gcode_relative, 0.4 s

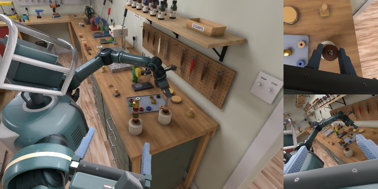R 259 -299 488, 34 94 -7, 90 -35 -26, 110. L 619 183 220, 45 -10 -89, -23 -97 0, 35. Base. Camera 235 -525 778, 24 77 -59, 96 -27 3

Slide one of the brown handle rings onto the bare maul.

T2 G91 G1 X1.1 Y-0.1 Z-35.2 A0.0 B-0.1 C0.4 S28.8
